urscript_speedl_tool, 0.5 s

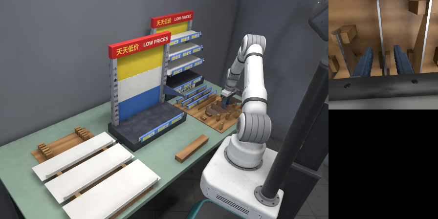R 470 890 1386, 0 100 0, -70 0 -72, 35. Base. Camera 937, 5 57 82, 100 -8 0

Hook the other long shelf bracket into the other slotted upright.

speedl(in_tool([0.000, -0.001, 0.012, 0.00, 0.00, 0.00]), a=5)
rq_move(254)
set_base([0.000, 0.000, 0.000])
